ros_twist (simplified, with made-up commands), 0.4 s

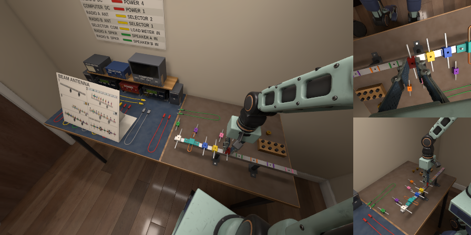R 323 121 136, 0 0 -100, -27 96 0, 19. Head 33 52. Camera -17 176 676, 52 34 -78, 55 -84 0

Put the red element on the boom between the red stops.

twist: {linear: {x: 0.002, y: 0.001, z: -0.023}, angular: {x: 0.00, y: 0.00, z: 0.00}}
gripper: {position: 0.011}
head: {pan: 0.00, tilt: 0.00}
